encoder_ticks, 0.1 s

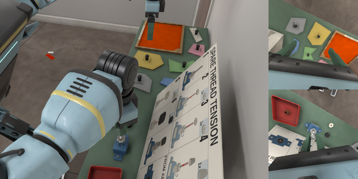R joints 130 31 -90 97 -82 94 -144, 519 -130 103, 1 1 -100, -51 86 0, 19. L joints 145 39 -105 75 108 -96 34, 594 295 180, 0 0 -100, 0 100 0, 110. Torso joints 364. Camera 567 -493 602, -2 72 -69, 100 6 3
3523,2405,1026,3156,1119,3112,409,19,3701,2496,850,2898,3280,954,2432,110,364

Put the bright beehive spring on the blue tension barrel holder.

3517,2406,1024,3158,1113,3108,410,9,3701,2496,850,2898,3280,954,2432,110,364
